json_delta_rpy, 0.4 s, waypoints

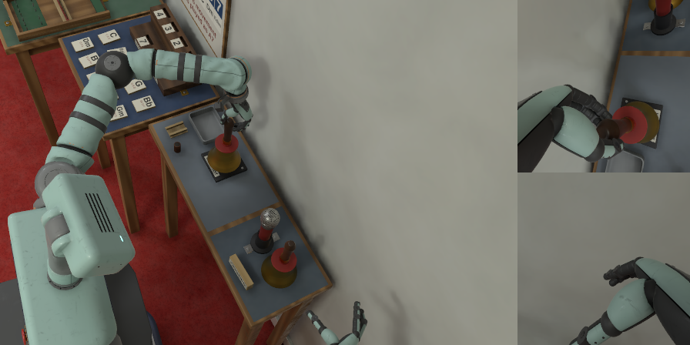R 542 -250 372, 20 93 -31, 98 -20 6, 81, tips 13 -10 103, 18 89 104, 3 90 105. L 546 356 208, -40 21 -89, -80 40 45, 26, tips 14 -20 104, 18 -59 105, 3 -59 105. Base. Camera 167 -432 1416, 28 44 -85, 92 -36 12

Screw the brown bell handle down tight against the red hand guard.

{"right": {"position": {"x": 0.2, "y": 0.3, "z": -0.1}, "rotation": {"roll": -0.1, "pitch": 0.0, "yaw": -0.1}}, "left": {"position": {"x": -1.1, "y": -1.1, "z": -0.5}, "rotation": {"roll": -0.4, "pitch": 0.2, "yaw": -54.9}, "grip": 0.15, "thumb": {"thumb_x": 0.0, "thumb_y": -15.1, "thumb_z": -4.3}, "index": {"index_x": -0.5, "index_y": 10.5, "index_z": -2.3}, "middle": {"middle_x": 0.3, "middle_y": 4.5, "middle_z": -1.2}}}
